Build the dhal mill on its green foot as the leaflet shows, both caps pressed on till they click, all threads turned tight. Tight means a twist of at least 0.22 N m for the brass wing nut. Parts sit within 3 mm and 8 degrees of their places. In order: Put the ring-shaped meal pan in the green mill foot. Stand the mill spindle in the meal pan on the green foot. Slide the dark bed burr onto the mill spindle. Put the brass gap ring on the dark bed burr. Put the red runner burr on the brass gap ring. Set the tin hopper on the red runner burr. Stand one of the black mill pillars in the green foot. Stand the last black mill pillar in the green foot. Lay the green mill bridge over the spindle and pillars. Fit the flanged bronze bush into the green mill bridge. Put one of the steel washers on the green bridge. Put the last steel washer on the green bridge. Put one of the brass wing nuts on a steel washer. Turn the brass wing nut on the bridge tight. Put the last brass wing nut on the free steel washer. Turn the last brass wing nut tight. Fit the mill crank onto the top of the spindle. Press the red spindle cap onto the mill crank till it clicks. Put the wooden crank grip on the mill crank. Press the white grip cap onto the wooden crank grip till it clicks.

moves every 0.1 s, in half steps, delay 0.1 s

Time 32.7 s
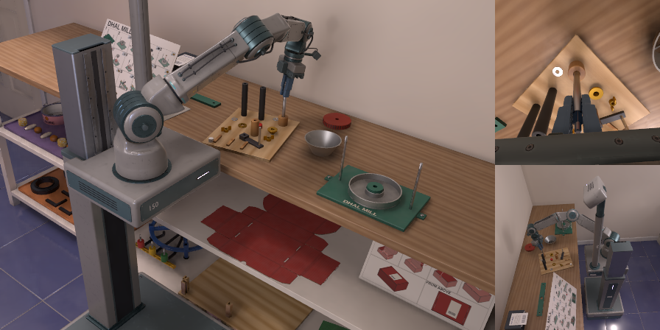C533 R539701681484599493544500410011e508626609

R500446500500496500500
R502448493500492500500e496488496
R514456477500482500500e502490482
R528466453500474500500
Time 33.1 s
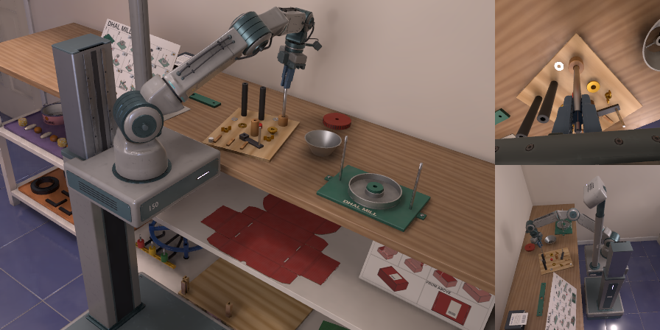C533 R540691681485598492547500412011e507623609

R542478430500470500500
R552488414499472501500
R556494407499474501500
R556496407500472500500
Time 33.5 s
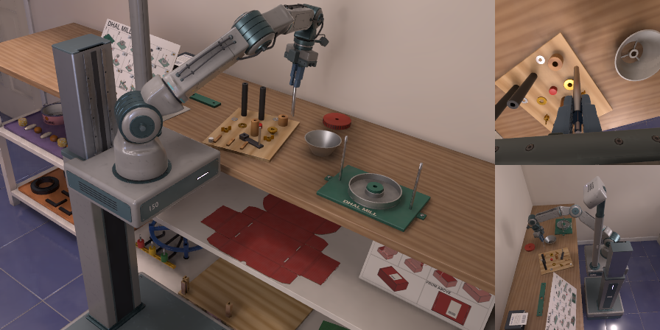C533 R548686668487598489564500423011e509619600

R555498405500470500500
R557498404500470500500
R558500406500470500500e516500440
R556500407500468500500
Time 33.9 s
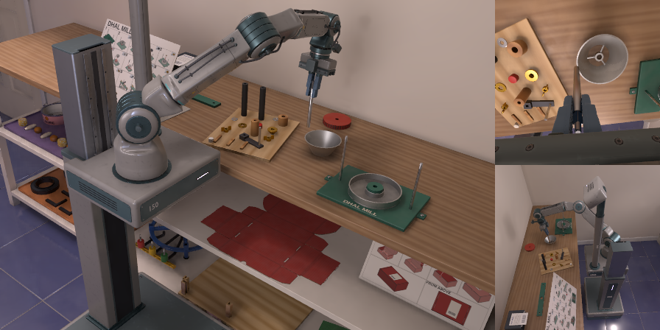C533 R560686647489598487579500438011e512617587

R556500407500468500500
R556500407500470500500
R556500407499470499500
R556500407500468500500
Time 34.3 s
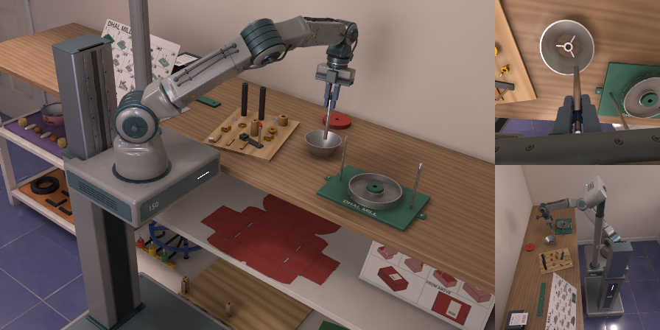C533 R573686627492599485591501458011e515617576

R556500407500468500500e512514457
R558500408500468500500e512520457
R558500408499470499500e512520460
R556500407499472499500
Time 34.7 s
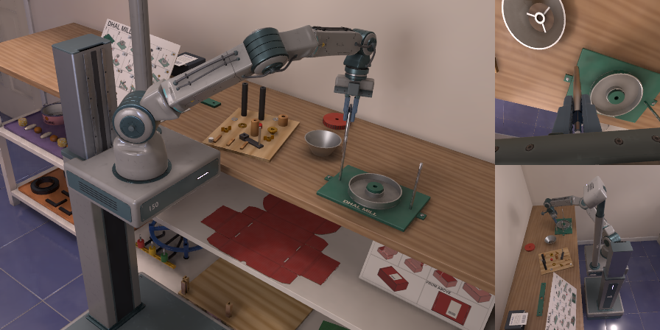C533 R585687608496599483598501481011e517620566

R555502408500472500500
R555506411500474500500
R548514422500472500500
R538520440500472500500
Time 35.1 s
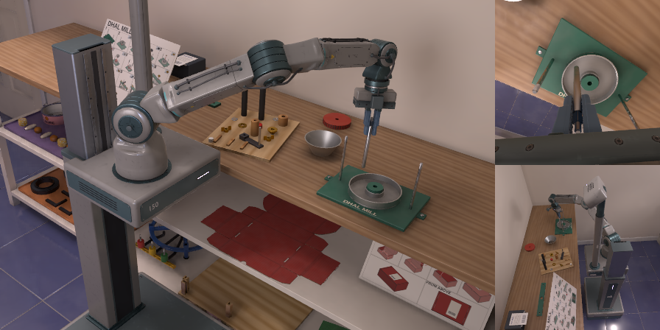C533 R598687588500599483600500501011e519625559

R522520464499476499500
R509514484499484499500
R502506496
R500502500500498500500
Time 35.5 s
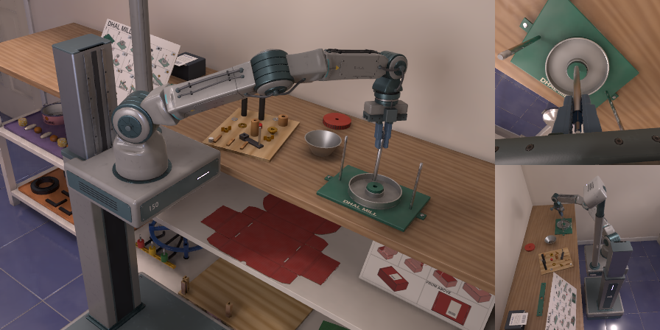C533 R603691579503598483598500518011e520629555

hold
hold
hold
hold
R500502494500498500500
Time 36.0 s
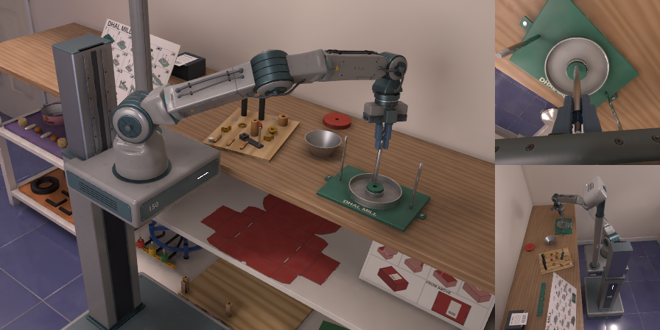C533 R603692579503598483598500519011e520629555

R502504487500496500500
R501506483500496500500
R501506486500496500500
R500504492
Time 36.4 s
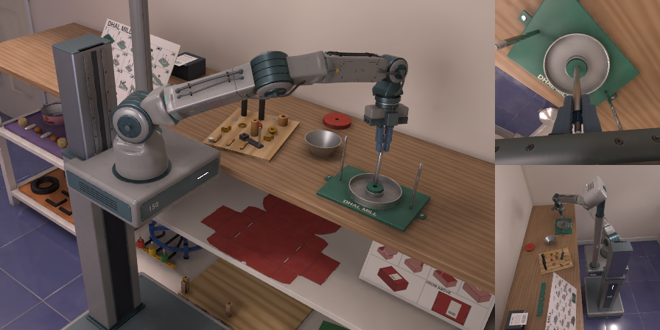C533 R604693577504598483598500521011e520629554

R500502494
R500506497
R500510500
R499508501
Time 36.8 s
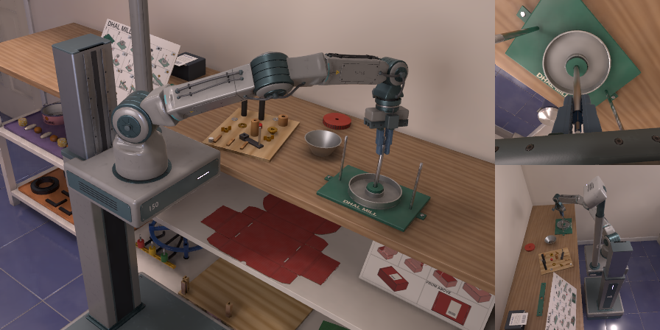C533 R604694576504598483598500522011e520629553

hold
hold
hold
hold
R500510500
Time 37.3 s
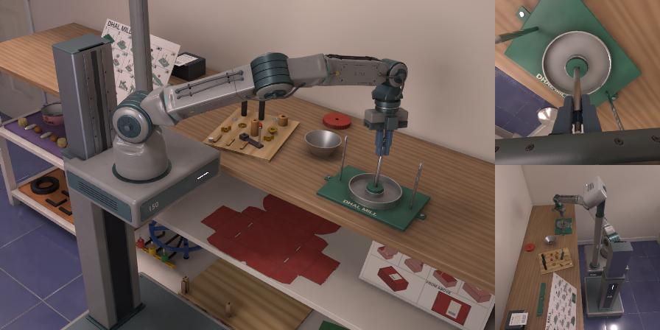C533 R604695576504598483598500522011e520630553

R500522500
R500526500
R500520500
R499516499
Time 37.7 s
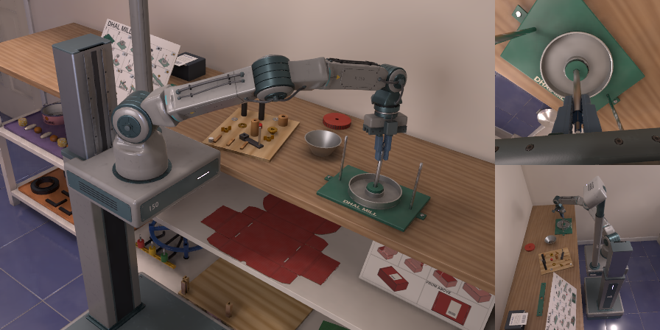C533 R604700576504598483598500522011e521631553

R499512499
hold
R500506500
hold
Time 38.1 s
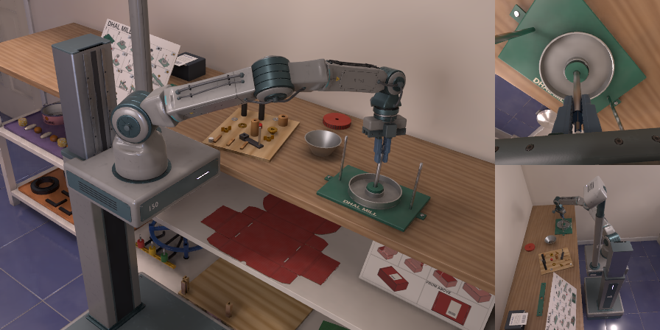C533 R604701576504598483598500522011e521632552

hold
R500502500e502506496
R500500500500500500511
hold
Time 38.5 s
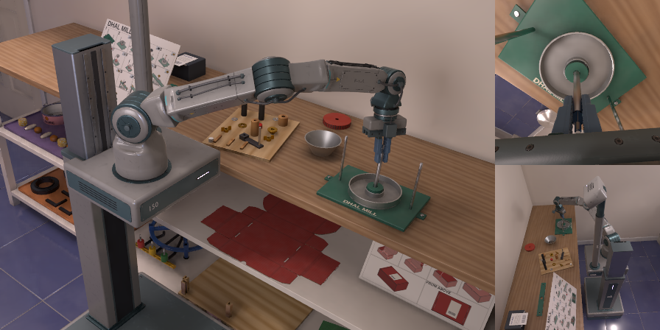C533 R604701576504598483598500522011e521632552

hold
hold
hold
hold
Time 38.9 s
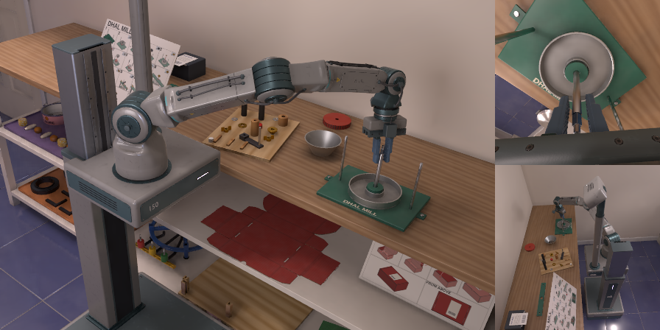C533 R604701576504598483598500522022e521632552

R500480500
R499460501
R498438504496498498500
R494426511490496498500
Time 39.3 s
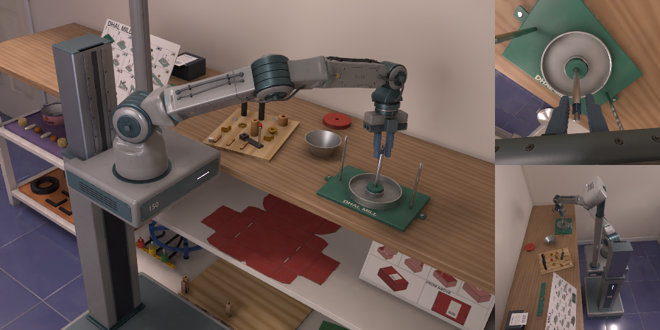C533 R604695576504598483598500522022e521631552

R487420530486494496500
R479424548482494495500
R472440568482496495500
R465458582483496496500e489476550
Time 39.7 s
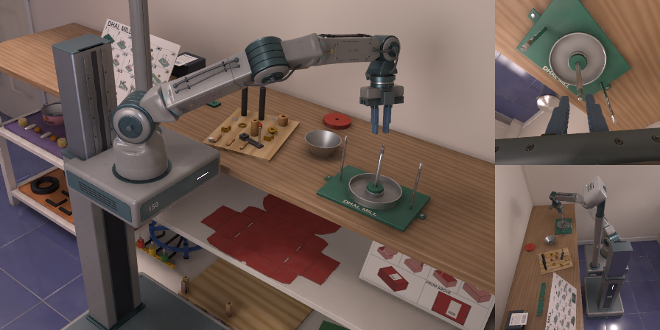C533 R601679583508596472597499526022e517622559

R462476587486496496500
R462484590486496496500
R461490591486496496500
R460492594489496497500
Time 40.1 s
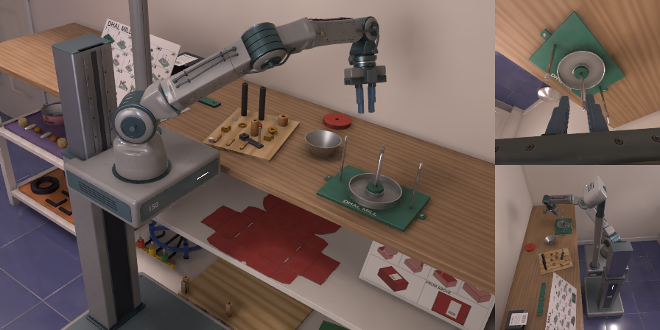C533 R592674602512592462596500529022e515618571

R461492591489496497500
R461494588490496498500
R464502586489496497500
R469508573489496497500e498518558
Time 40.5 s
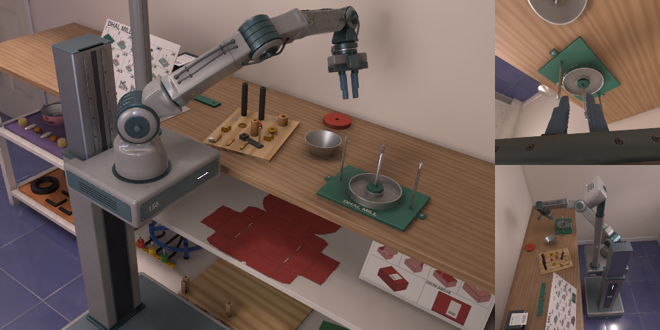C533 R584673622515588456595500532022e513617584

R480514550489496497500
R489518526490496498500
R495512510
hold
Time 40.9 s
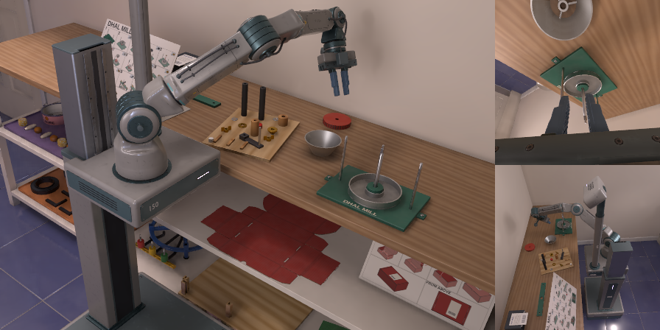C533 R580676631518584449594501535022e512621594

hold
hold
B494500500
B483500500
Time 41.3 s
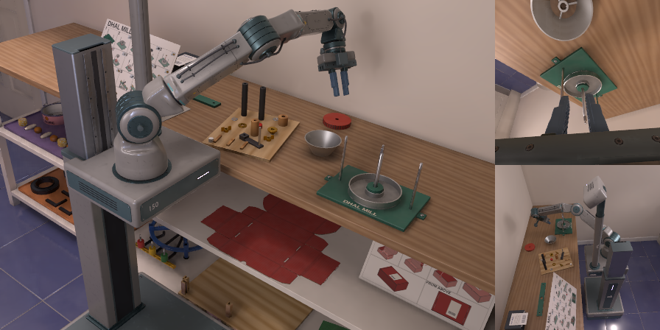C533 R580676632518584449594501535022e512621595

R496500501499500499500 B470500501
B459500502
B449500503
B442500504
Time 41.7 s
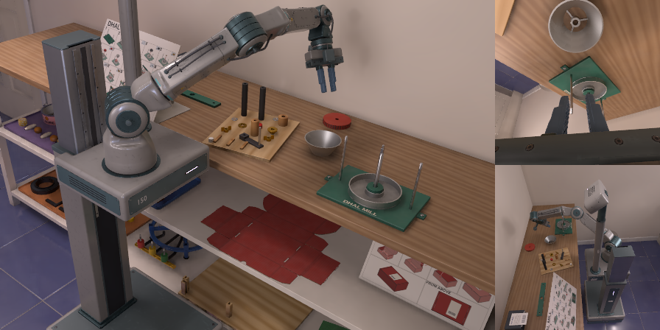C533 R569676640519584449594500535022e503621602

R499498501 B437500504
B435500504
B435500503
B437500503
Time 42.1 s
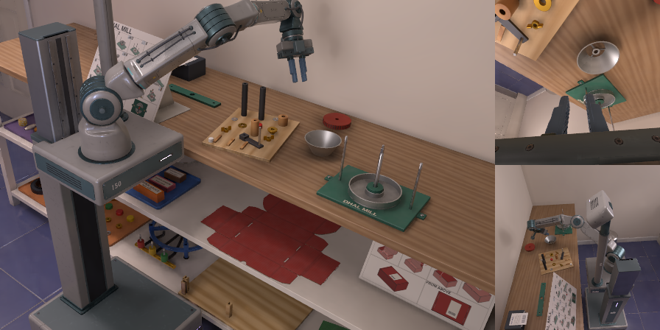C533 R547676658519584449593500536022e482621618

B442500503
B449500502
B458500502
B469500501
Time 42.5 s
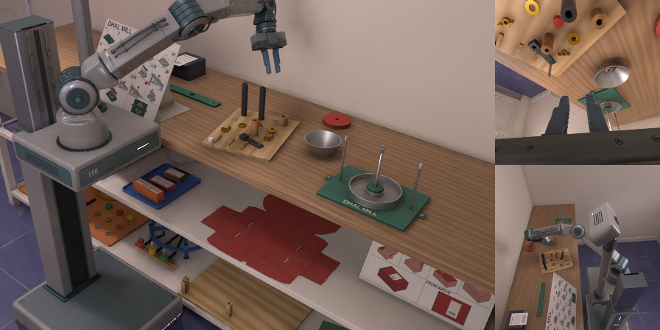C533 R527676674520584449593500536022e461621634

B481500501
hold
hold
hold
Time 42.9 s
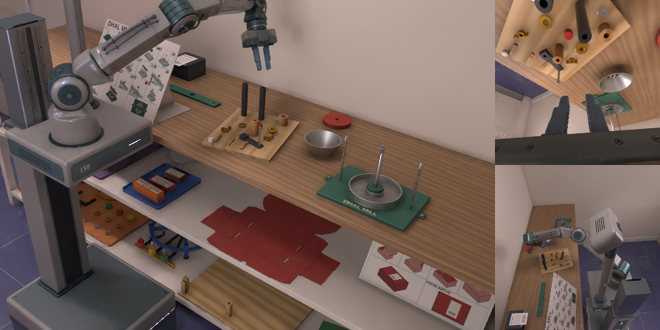C533 R521676678520584449593500537022e454621640

hold
hold
hold
B494500500
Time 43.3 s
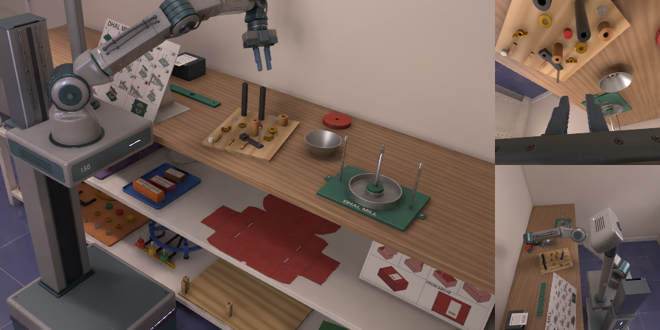C533 R521676678520584449593500537022e454621640

B485500500
B475500500
B466500501
B457500501
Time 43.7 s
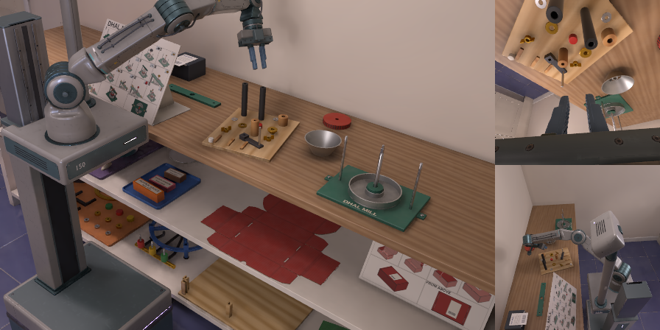C533 R515676682520584449593500536022e450621643

B450500501
B444500500
B438500500
B434500500
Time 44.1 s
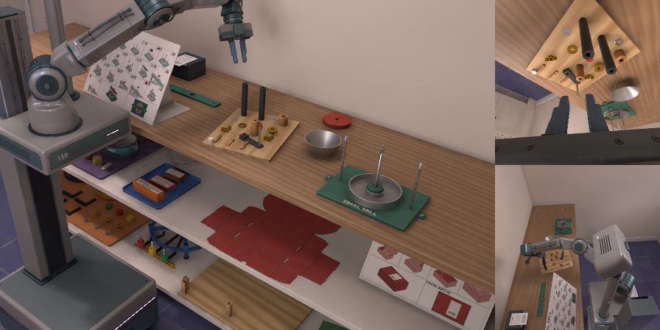C533 R497676695520584449593500537022e433621655

B432500500
B431500500
B431500499
B432500499
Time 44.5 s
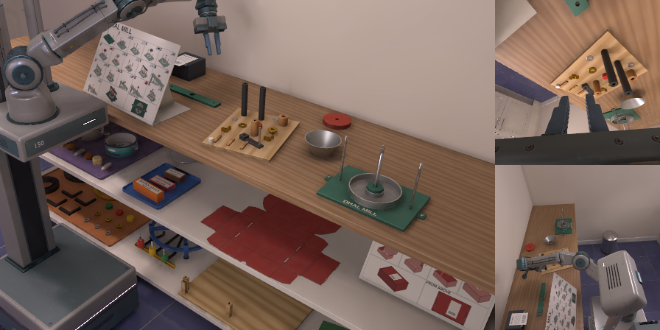C533 R474676712520584449593500537022e409621672

B435500500
B440500500
B446500500
B453500500
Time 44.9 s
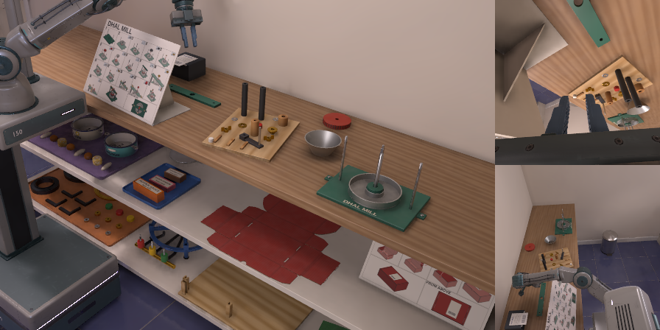C533 R451676728520584449593500537022e387621688

B461500500
B470500500
B479500499
B489500499
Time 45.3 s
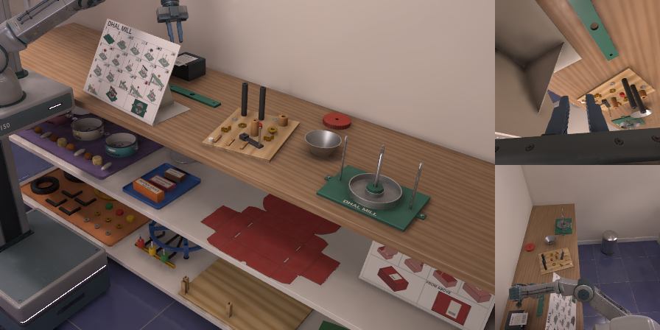C533 R439676738520584449593500537022e373621699

hold
hold
hold
hold
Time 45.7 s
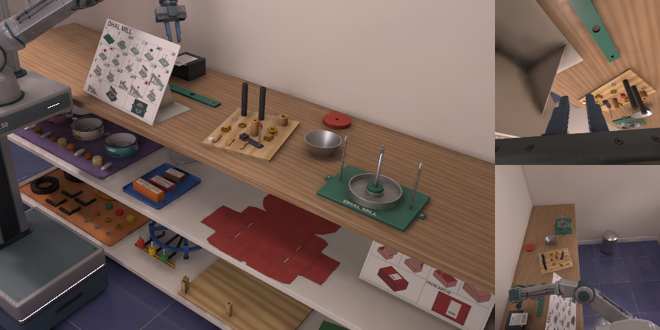C533 R438676738520584449593500536022e370621700

hold
E492500
E469500
E435500
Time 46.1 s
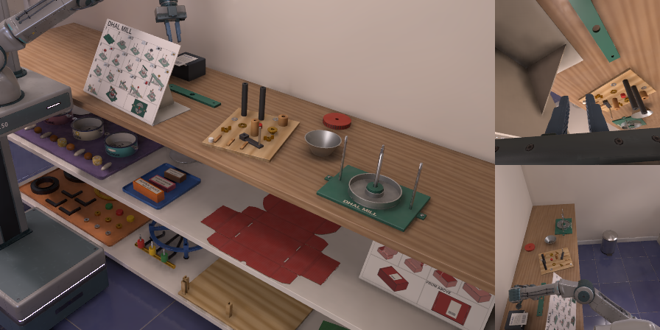C533 R438676738520584449593500536022e370621700

E402500
E380500
E375500
E387500
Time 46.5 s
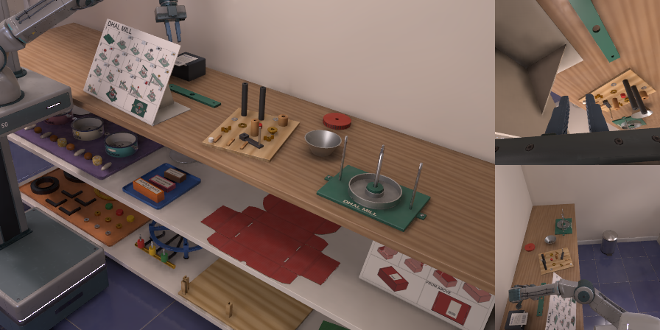C533 R438676738520584449593500536022e370621700

E416500
E451500
hold
hold
